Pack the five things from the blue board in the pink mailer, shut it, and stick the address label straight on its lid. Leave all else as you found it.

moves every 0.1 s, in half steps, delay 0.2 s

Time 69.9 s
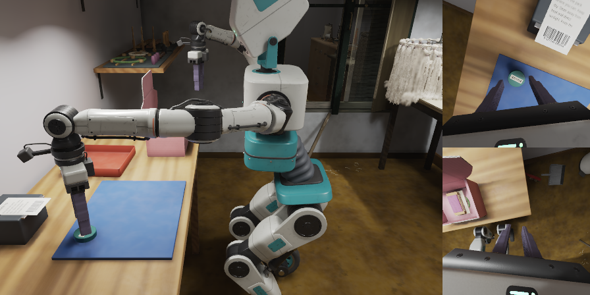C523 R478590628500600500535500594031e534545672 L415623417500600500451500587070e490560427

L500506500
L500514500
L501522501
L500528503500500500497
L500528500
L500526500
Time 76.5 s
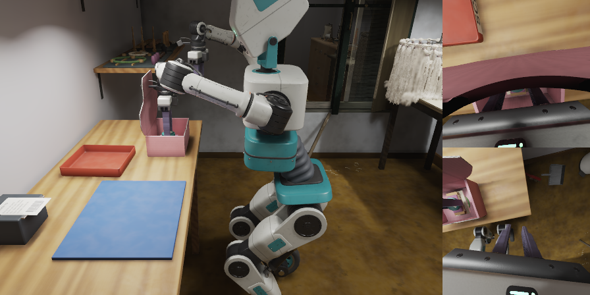C523 R478590628500600500535500594031e534545672 L448624566500600500500500600053e469548494

hold
hold
L500488500
L500472500
L501448499
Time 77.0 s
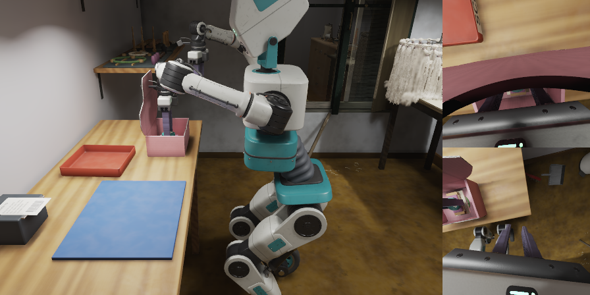C523 R478590628500600500535500594031e534545672 L448622566500600500500500600063e469548494

L502432496500498500497e514464498
L506432486500492500500
L512440478500486500500
L520456465500478500500
L525468456499470499497
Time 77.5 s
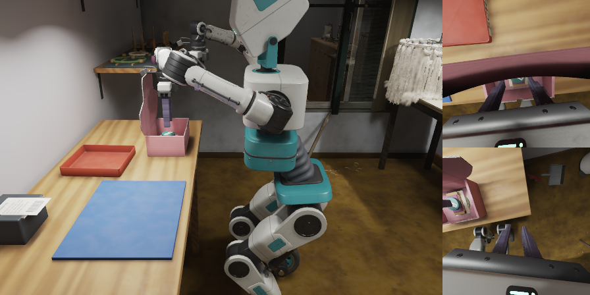C523 R478590628500600500535500594031e534545672 L450607563500600500495500600060e472539491

L526476454499468499500
L523482457500472500497
L518488467500478500500
L511492479499486499497
L505496490499494499500
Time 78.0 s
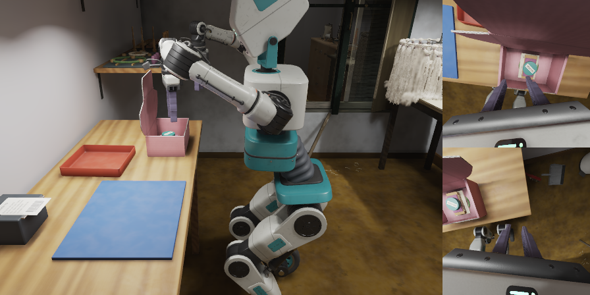C523 R478590628500600500535500594031e534545672 L456600552499600500469499595054e475533479

hold
hold
hold
B496500505
B483500519
B467499536
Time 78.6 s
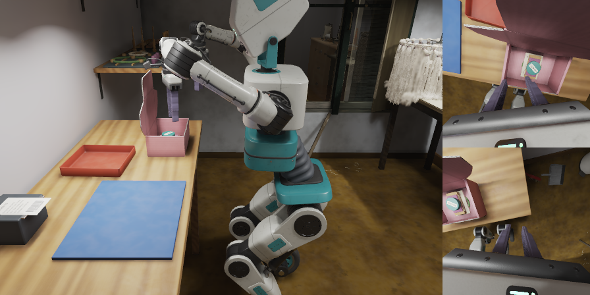C523 R478590628500600500535500594031e534545672 L457600550500600500466500594051e476533477

B456498547
R503498497 L504498499 B455498549
B462499541
B477499525
R497502503
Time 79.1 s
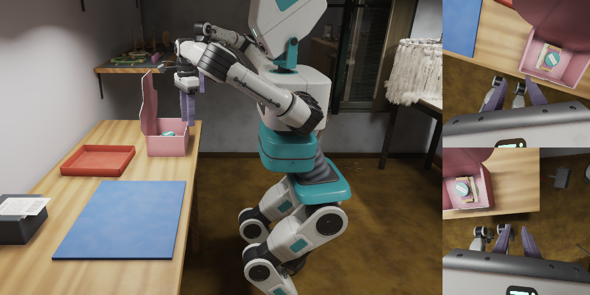C523 R486590612500600500519500598031e535544666 L479600533500600500452500588051e508533464

L494502503
hold
hold
hold
hold
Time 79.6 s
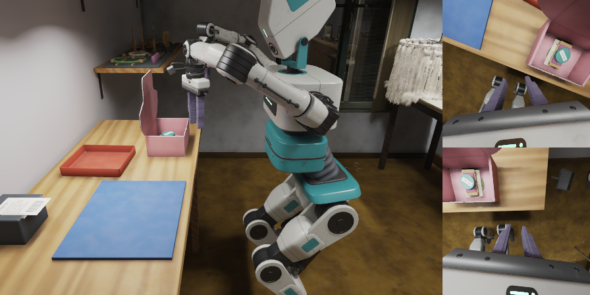C523 R487590612500600500518500598031e535545665 L480600532500600500450500587051e511533464

R492496500500508500500 L489496494506494497494
R480492499500518500500 L477488486510484493490
R462486497500532500500 L460478474519472488500
R448480496500544500500 L445472466526464484485
R441476495500552500500 L434466460530458483500
